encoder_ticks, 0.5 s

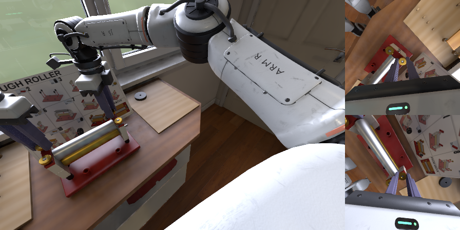R joints 108 -1 -116 50 -60 83 162, 572 -20 1018, 0 0 -100, 89 -45 0, 27. L joints 103 35 -98 84 100 -90 -160, 524 195 1018, 0 0 -100, 47 88 0, 26. Torso joints 390. Head -30 45. Camera 140 -41 1362, 61 -35 -71, -50 -87 0
3278,2038,732,2618,1370,2993,3889,27,3219,2450,930,3003,3190,1019,223,26,390,1708,2560

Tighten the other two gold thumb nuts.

3276,2035,733,2612,1370,2995,3881,42,3219,2450,930,3003,3190,1018,224,36,390,1709,2560
